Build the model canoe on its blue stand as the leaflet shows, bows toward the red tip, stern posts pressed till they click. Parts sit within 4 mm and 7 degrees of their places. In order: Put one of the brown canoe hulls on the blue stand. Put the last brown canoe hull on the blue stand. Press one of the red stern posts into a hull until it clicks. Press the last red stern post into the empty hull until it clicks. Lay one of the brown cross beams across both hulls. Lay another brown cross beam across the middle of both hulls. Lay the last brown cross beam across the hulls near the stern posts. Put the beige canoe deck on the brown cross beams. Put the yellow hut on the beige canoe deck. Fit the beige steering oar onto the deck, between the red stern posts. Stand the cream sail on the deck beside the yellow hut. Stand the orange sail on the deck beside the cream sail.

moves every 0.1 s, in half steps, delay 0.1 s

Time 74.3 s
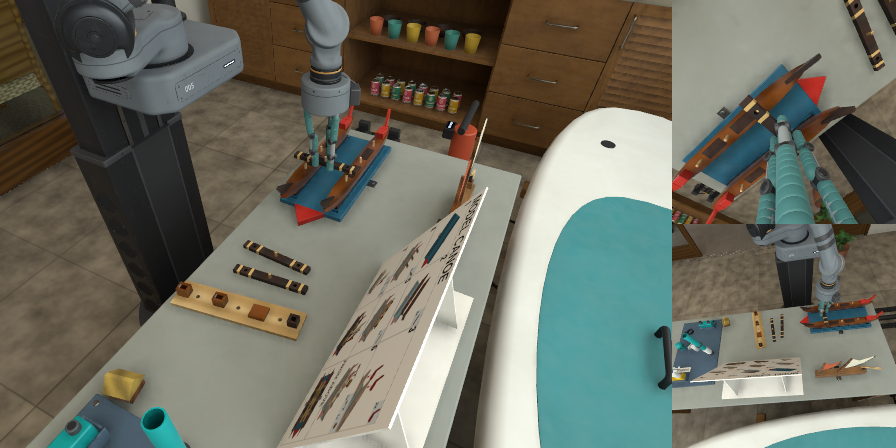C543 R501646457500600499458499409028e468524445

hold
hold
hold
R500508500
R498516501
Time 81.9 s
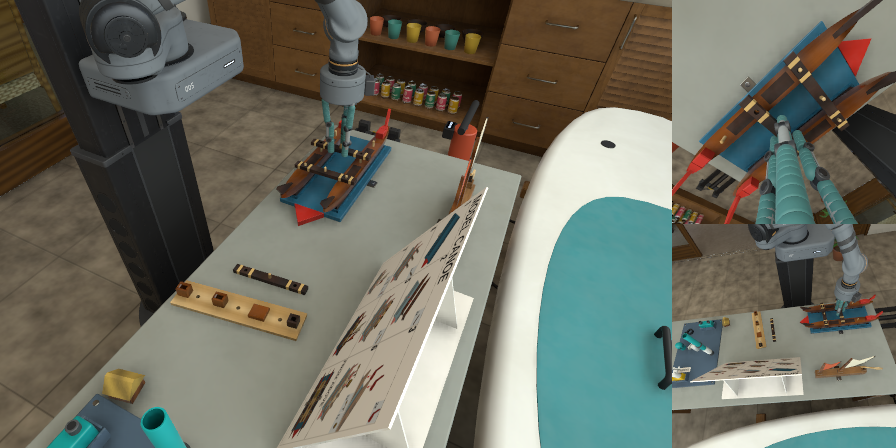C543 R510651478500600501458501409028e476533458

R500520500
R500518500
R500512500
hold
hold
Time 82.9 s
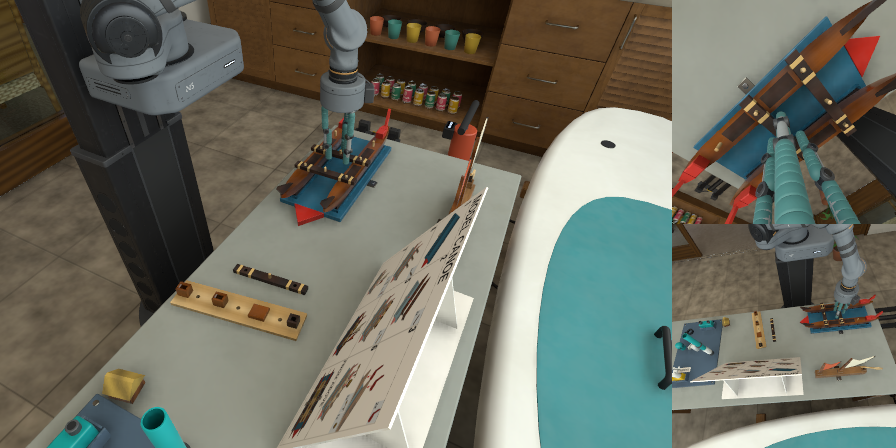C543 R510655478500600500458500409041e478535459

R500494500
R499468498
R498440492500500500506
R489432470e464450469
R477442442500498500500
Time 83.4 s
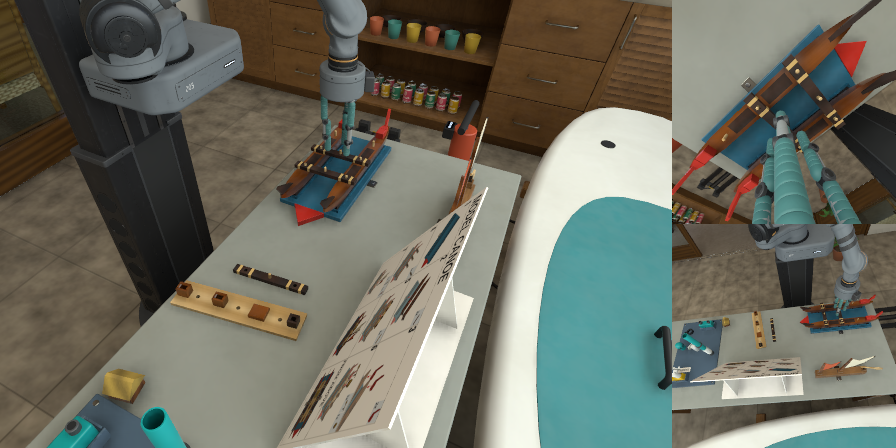C543 R509646477500600501458501409045e475530457

R469468419
R466492410501498502500
R464502404499498502500
R462504405498498501500
R462506405498498501500
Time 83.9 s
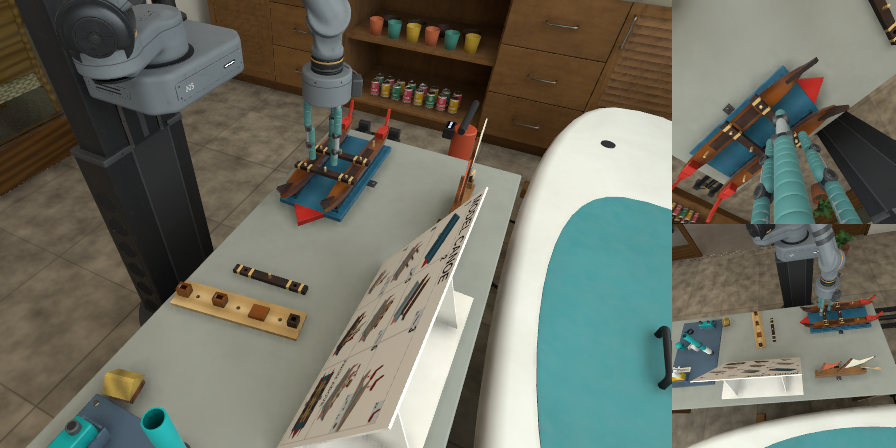C543 R500640451501600500460501408047e464520441

R462510405501496502500
R465514406
R465516406e478504444
R463518407498498501500e480512445
R464522408e480514445
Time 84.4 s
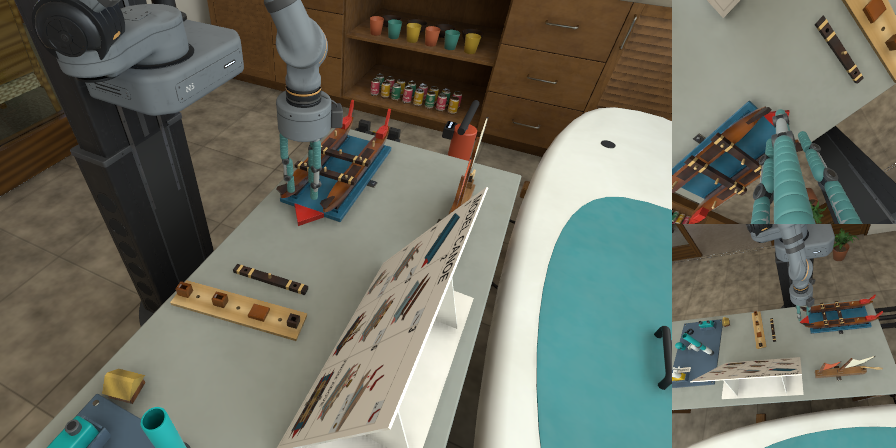C543 R491644427500600501462501408047e460519428

R466526410498498501500
R468530409500498500500
R465530408500498500500
R466530410
R467530414498498499500
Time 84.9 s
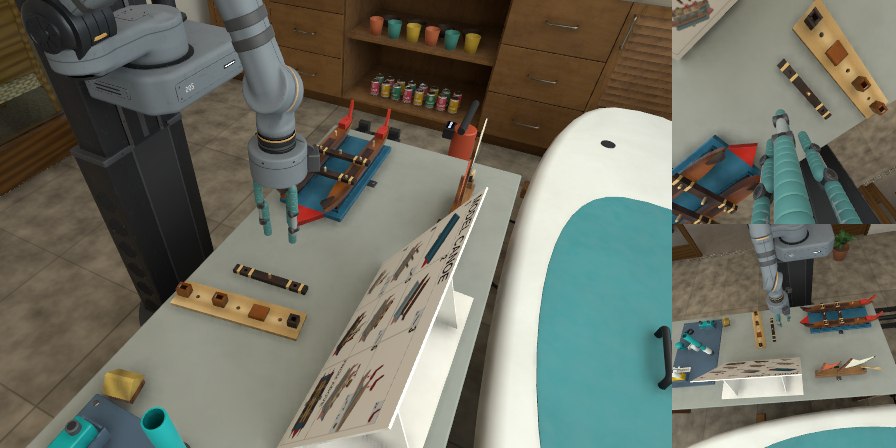C543 R481651401500600501464501407047e455525411

R469530421
R478534446498498501500
R490536472
R499522490
R499506498
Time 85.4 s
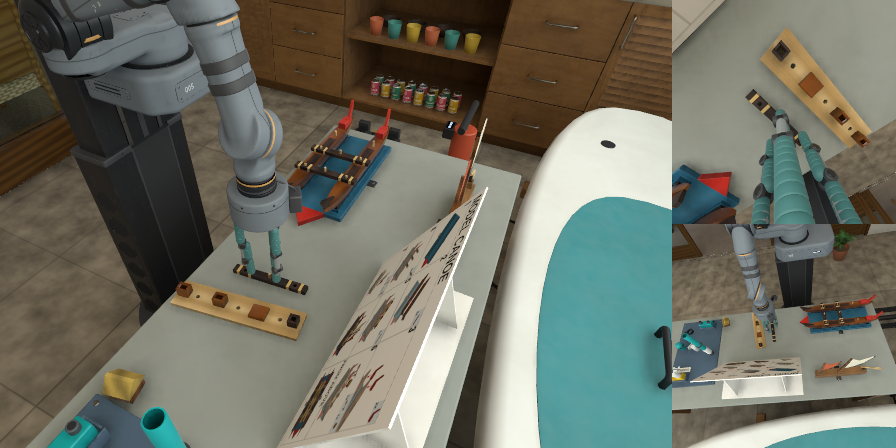C543 R475660386500600501466501406047e453533398

hold
hold
R500520500
R500538500500500500491
R500538500
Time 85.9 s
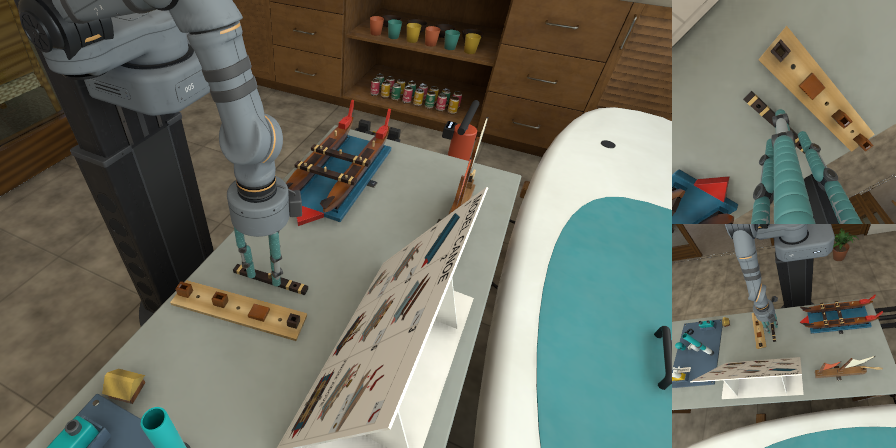C543 R475665386500600500466500406045e455537397

R501528498500500500460
R498516501500500500461
R500506500
R500504500
hold
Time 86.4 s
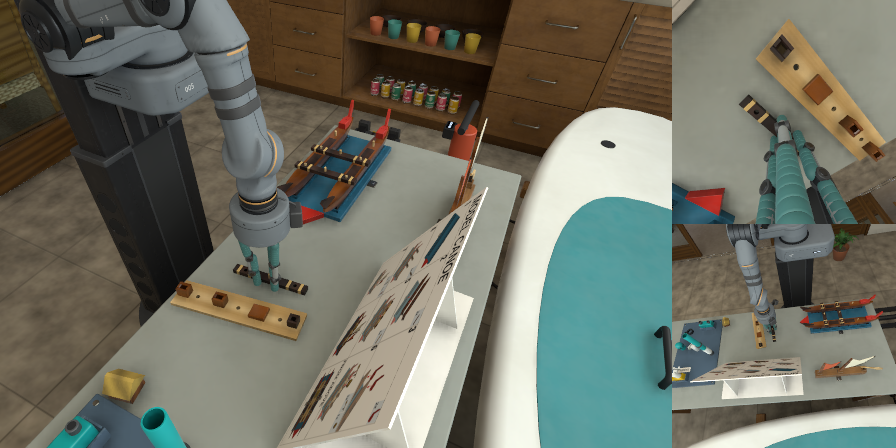C543 R475668386500600500466500406028e456540396

hold
R501498502
R501470504e487476512
R506438513
R514432542
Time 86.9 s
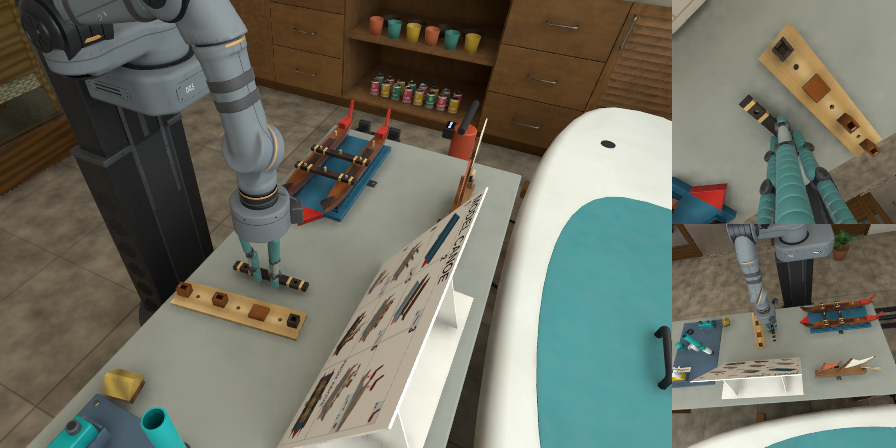C543 R475662387500600500466500406028e453534399

R527444571
R537454587501502502500
R536460592
R535462594502502499500
R535464594502502499500e508476564
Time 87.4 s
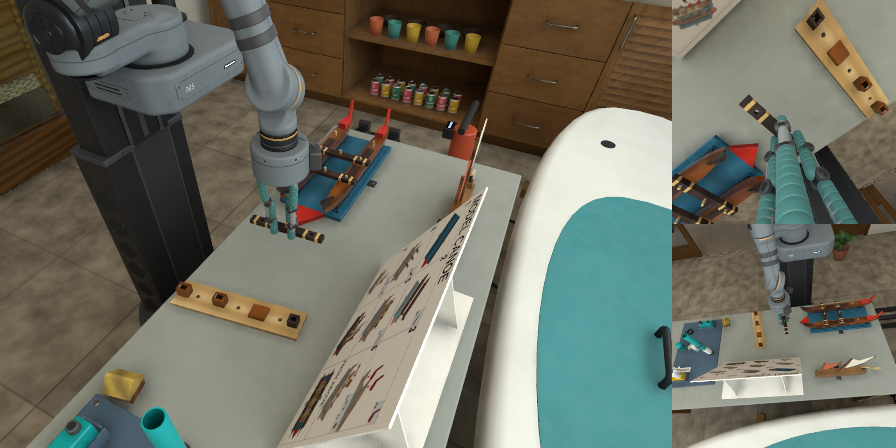C543 R483650407500600500465500406028e457524412

R537468593e509484562
R539474595500502500500
R540480597
R540486597502502499500
R540492597502502499500
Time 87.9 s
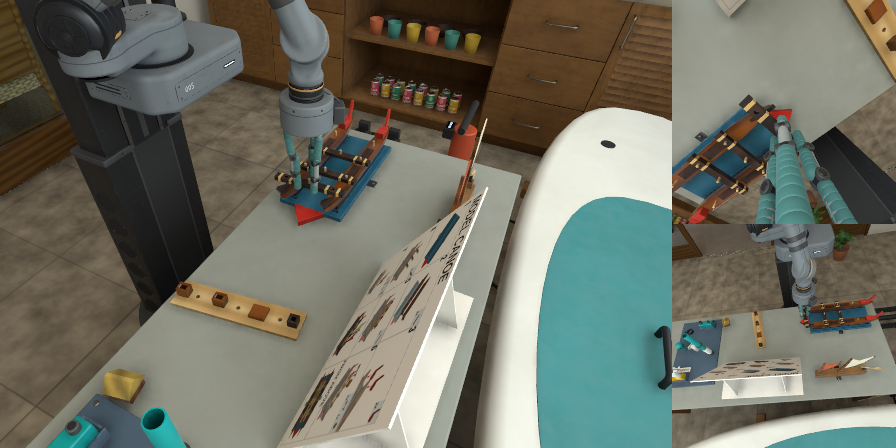C543 R495642437500600500462500407028e462519433

R541496599
R541500599500502500500
R541504599500504500500e525526557
R540508597e526526555
R538510597e530528556
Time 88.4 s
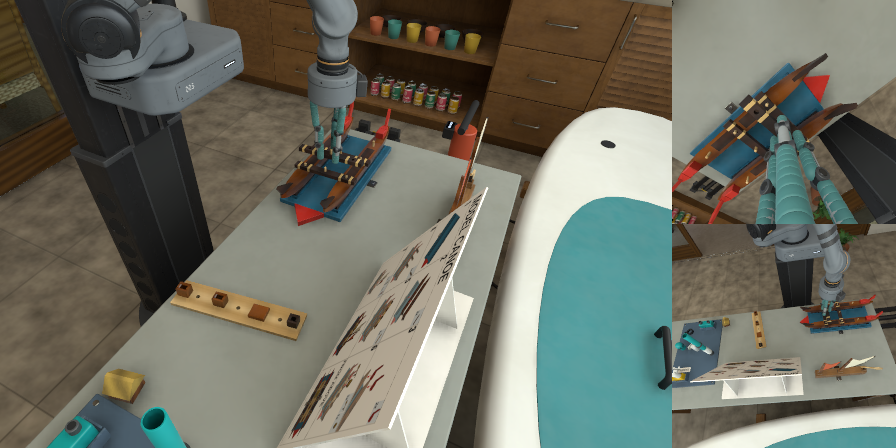C543 R506642464499600499460499408028e470524449

R540514597502502499500
R540518597
R539518593501502498500
R535518588501502498500
R528514571
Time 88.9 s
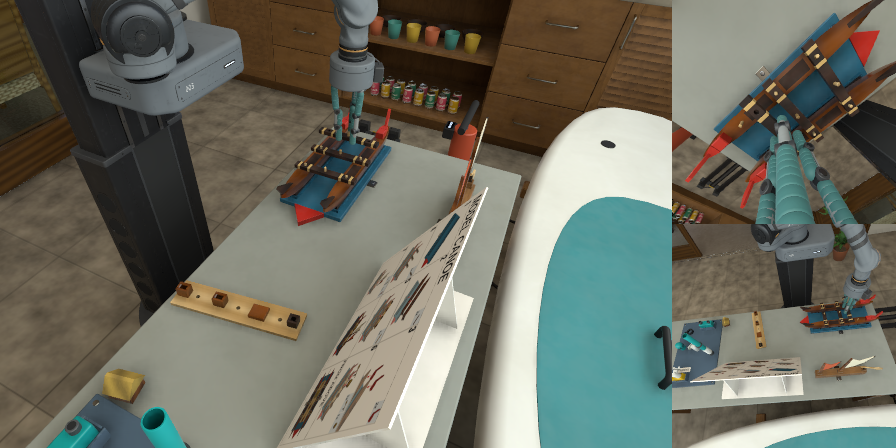C543 R515646488499600500458499409028e479532462

R521510550
R512506526
hold
hold
hold
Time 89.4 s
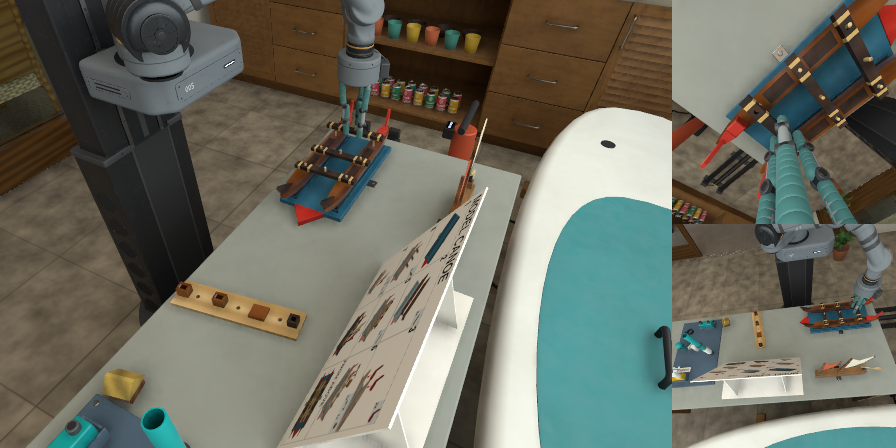C543 R519648497500600500458500409028e483537469

R498508501
R498516501
R498520501
R500520500
R499520498
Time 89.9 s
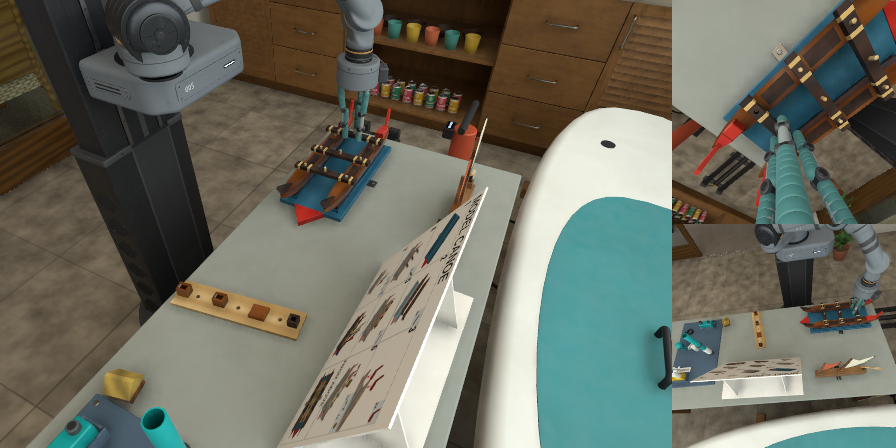C543 R519651497500600500458500409028e484538470

R499518498
hold
R500504500
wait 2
R500502500500500500513
hold
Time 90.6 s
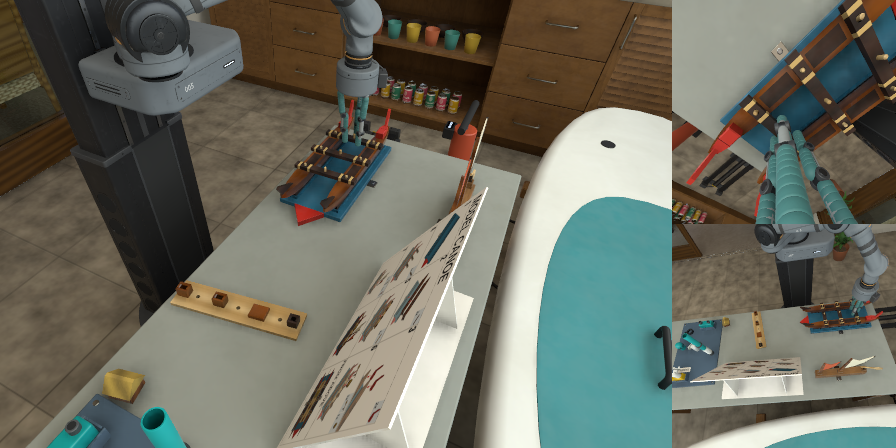C543 R519654497500600501458500409028e484541470

R500500500
hold
hold
R500494500
R499466498
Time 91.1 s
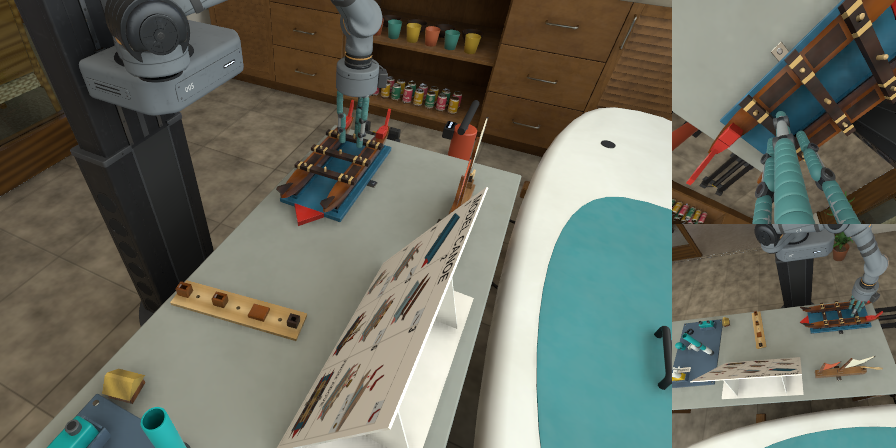C543 R519654497500600501458500409041e484541470

R498438492
R482432468498502501497
R468444440498506501500e456450454
R458470418500508500500
R451494408501508502500
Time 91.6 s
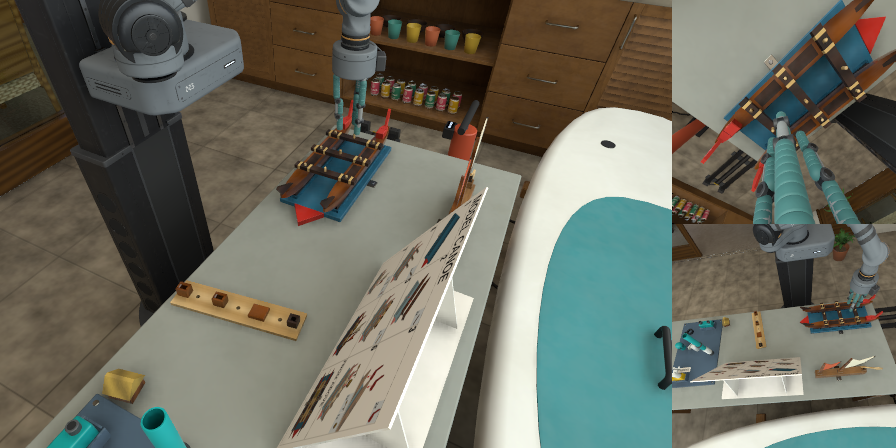C543 R514640488501600500456501410038e475527460

R450504406501508502500
R452504405499510502500
R450504406498508501500
R450504406498508501500
R450506406501508502500
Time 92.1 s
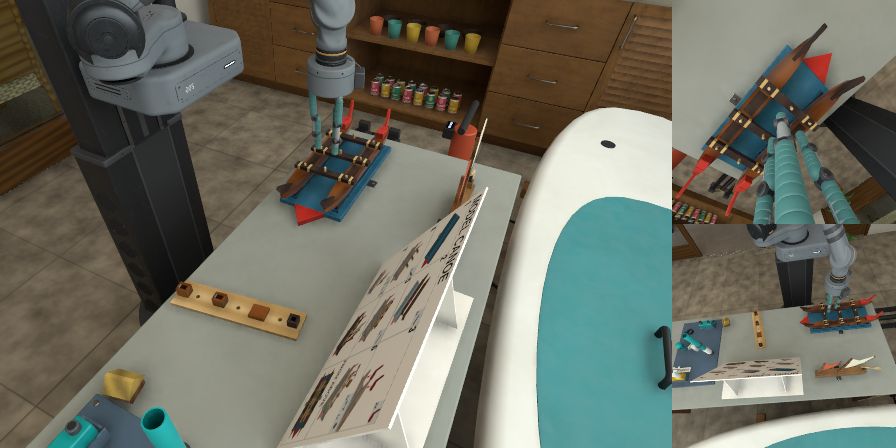C543 R502640464501600500449501414038e466522449

R452510405501508502500
R450512406498508501500
R451512408498508501500e471498450
R451514408499508502500e468502447
R451516408501508502500e477508442
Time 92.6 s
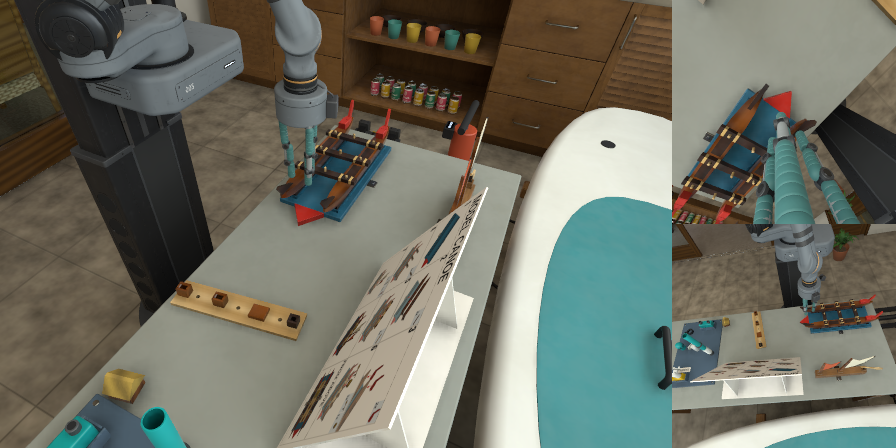C543 R487643436500600500442501418038e457519431

R453518407500510500500
R453518407498510501500
R451520408498508501500
R453520409498508501500
R451522410500508500500
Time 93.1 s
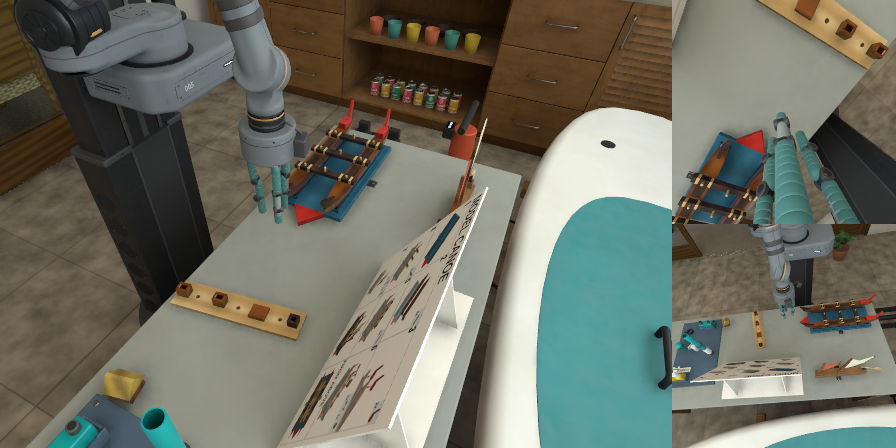C543 R475648413500600501436501423038e451521417

R453522407500508500500
R453522407498508501500
R453522409498508501500
R456522413498508501500e477520434
R459522420498508501500e480518437
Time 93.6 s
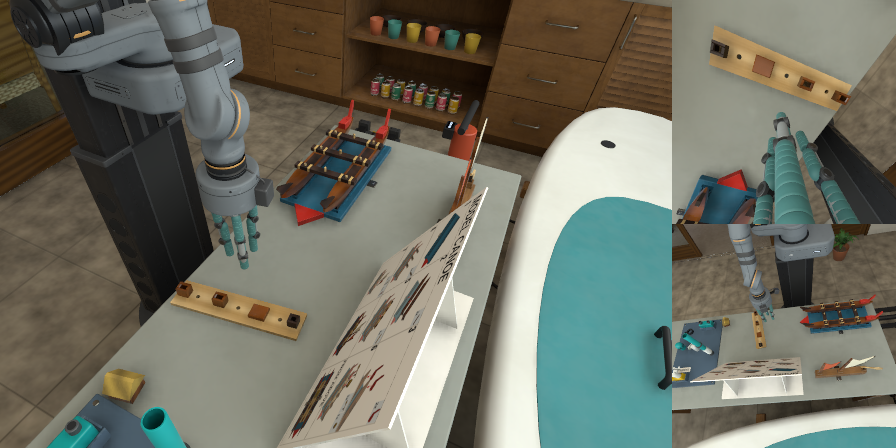C543 R462654387500600501431501428038e443526398

R467518436498506501500e481514454
R476512453498504501500
R487504477
R498500492
hold
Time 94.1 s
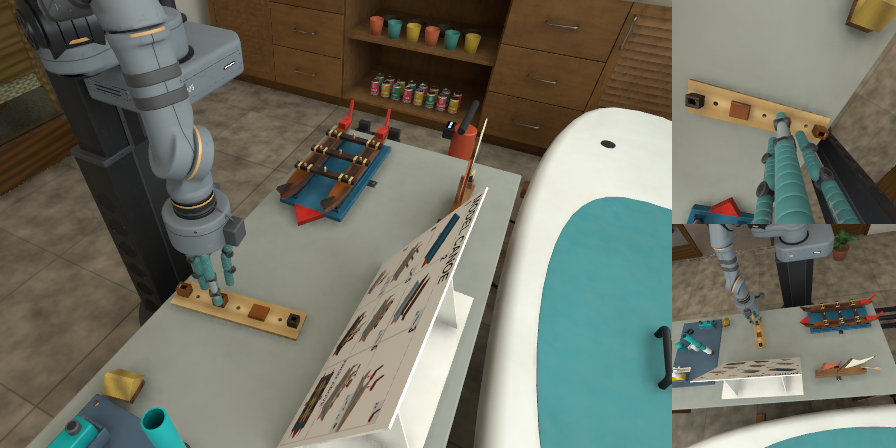C543 R454658372500600501427501431038e438530386

hold
R502518499
R503536497500500500495
R503536497
R502528499499500498462
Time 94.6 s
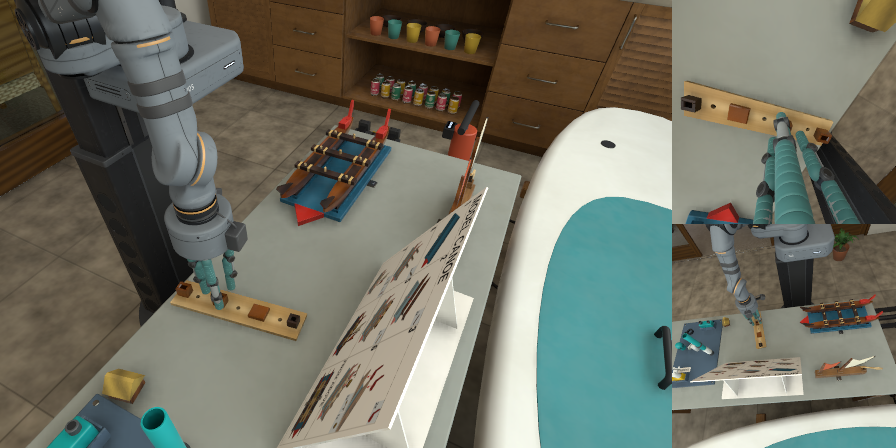C543 R454662371500600501427500431038e439533385

R500516500
R498506501
hold
hold
hold
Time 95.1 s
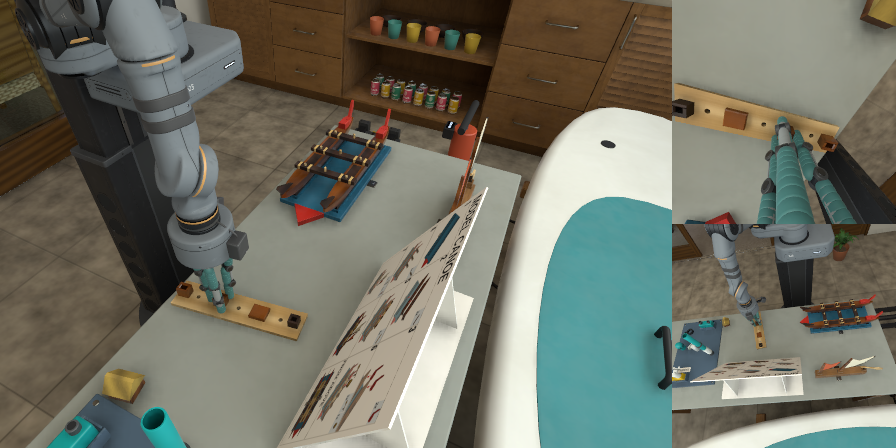C543 R454666371500600500427501431023e440536384

R501498504
R509478518500496500500
R521452536500492500500
R532440560501488502500
R538440576501484502500
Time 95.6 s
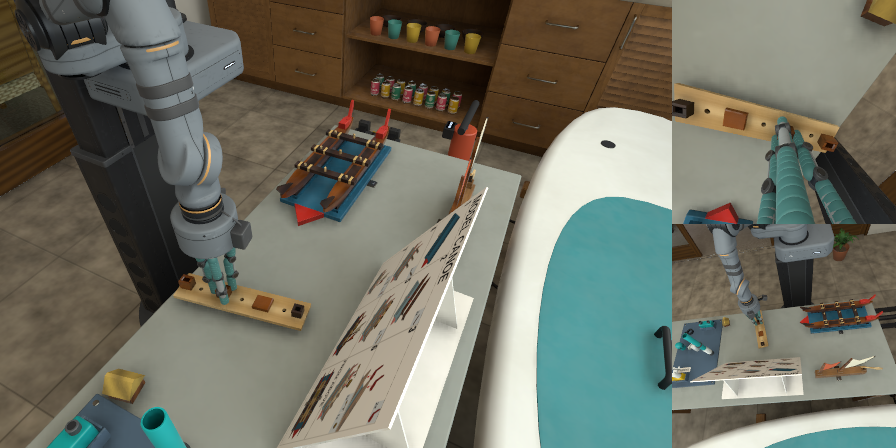C543 R456661375501600500429501429023e441531388

R544444583500484500500
R544444583502484499500
R542446584502482501500
R545450585502480501500e510462570
R548458588500476500500
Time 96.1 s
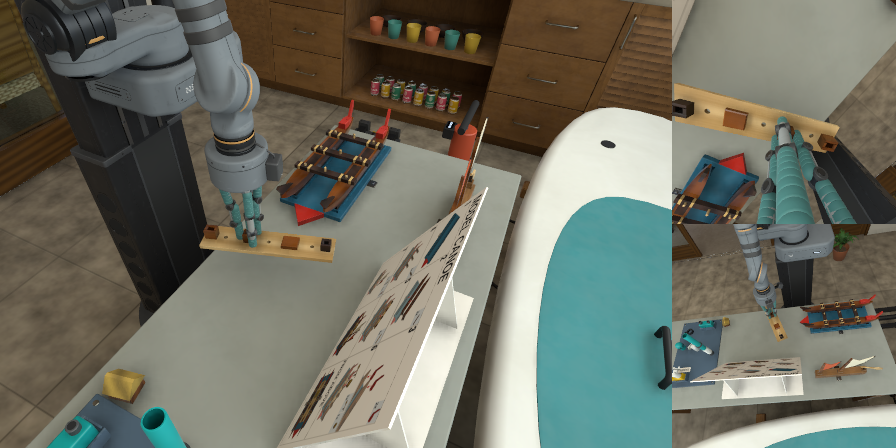C543 R468645397500600500441500419023e447517406

R549464592502470499500
R550476594502464499500
R552484593502460499500
R550492596502458501500
R550498596502454499500
